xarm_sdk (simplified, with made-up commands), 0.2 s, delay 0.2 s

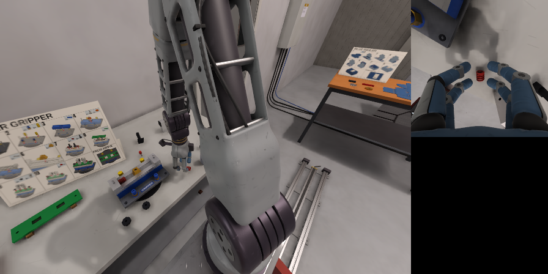R 606 -96 41, 0 0 -100, 57 -82 0, 29, tips 18 -23 146, 18 22 147, -18 22 146, -18 -22 147. Base. Camera 257 129 564, 51 -54 -66, -73 -69 0
arm.set_servo_cartesian([606.4, -95.8, 40.5, -180.0, -0.1, 34.6])
arm.set_gripper_position(197)
arm.move_thumb(18.5, -22.8, 146.4)
arm.move_index(18.4, 22.4, 146.5)
arm.move_middle(-18.4, 22.2, 146.4)
arm.move_ring(-18.4, -22.1, 146.6)
base.move(0.0, 0.0, 0.0)

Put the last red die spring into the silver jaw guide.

arm.set_servo_cartesian([608.7, -94.4, 15.4, -179.9, -0.1, 34.6])
arm.move_thumb(18.5, -22.9, 146.4)
arm.move_index(18.4, 22.7, 146.4)
arm.move_middle(-18.4, 22.2, 146.1)
arm.move_ring(-18.4, -22.0, 146.4)
base.move(0.0, 0.2, 0.0)
